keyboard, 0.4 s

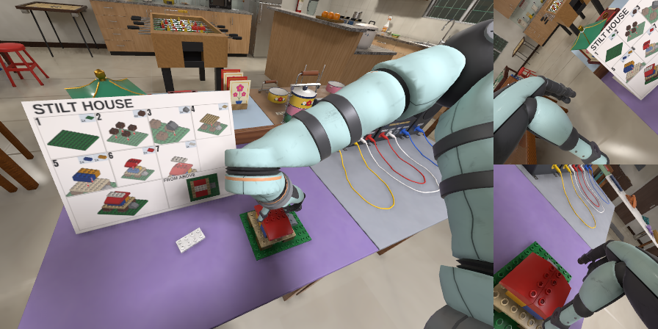R 113 353 218, 0 100 0, 94 0 34, 60, tips 13 -10 103, 13 89 104, 5 37 63. L -406 90 34, 0 100 0, 34 0 -94, 81, tips 13 10 103, 18 -89 104, 3 -90 105. Base. Head -21 29. Camera 1244, 7 69 72, 99 -10 0

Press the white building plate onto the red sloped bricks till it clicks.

R> a43 r22 s5 e10 x26 thumb 0 20 -13 index 0 -18 -11
